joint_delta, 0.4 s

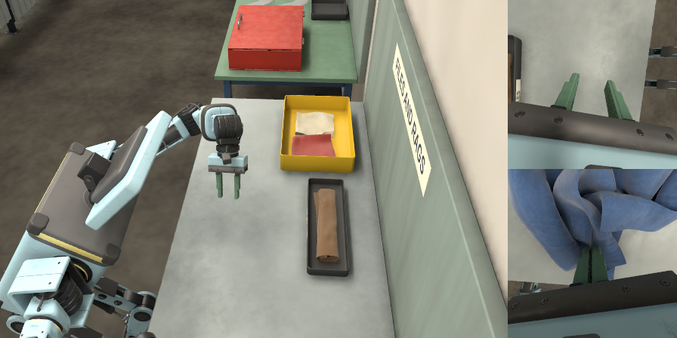R joints 134 91 -90 127 96 -99 18, 368 -432 15, 0 -1 -100, 32 -95 1, 2. L joints 143 35 -74 92 119 -92 -32, 500 97 225, 1 -42 -91, -99 14 -7, 41. Torso joints 297. Base. Camera 675 -996 1276, -7 75 -65, 100 7 -3

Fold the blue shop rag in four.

R518493534497524466523498 L500501500500500500500500 B500500500
